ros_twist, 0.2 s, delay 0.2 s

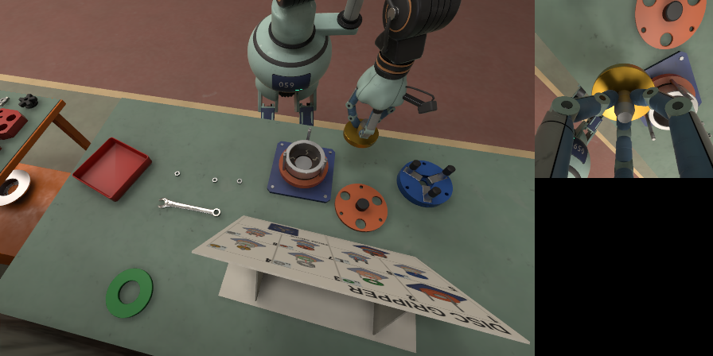R 439 134 160, 3 -1 -100, 30 -95 2, 15, tips 0 -16 146, 14 8 146, -13 8 146. Base. Camera 817 -82 614, -48 -1 -88, 1 100 -2

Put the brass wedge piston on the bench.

twist: {linear: {x: -0.006, y: 0.042, z: -0.205}, angular: {x: 0.00, y: 0.00, z: 0.00}}
gripper: {position: 0.001}
thumb: {thumb_x: 0.000, thumb_y: 0.000, thumb_z: 0.000}
index: {index_x: 0.000, index_y: 0.000, index_z: 0.000}
middle: {middle_x: 0.000, middle_y: 0.000, middle_z: 0.000}
cmd_vel: {linear: {x: 0.000, y: 0.000}, angular: {z: 0.00}}
